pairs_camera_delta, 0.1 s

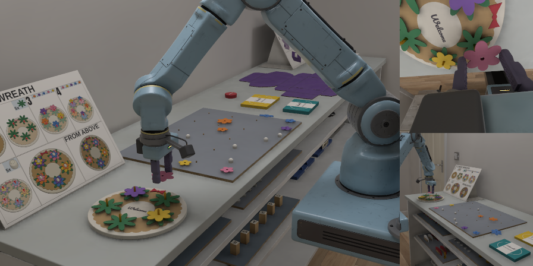R -99 103 1144, 2 94 34, 40 -32 86, 49. Base. Camera 563, -3 -94 -34

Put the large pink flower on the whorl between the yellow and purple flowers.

position x=-3 y=+3 z=-7 rotation rx=-0.2 ry=-0.1 rz=+0.1 grip=-10
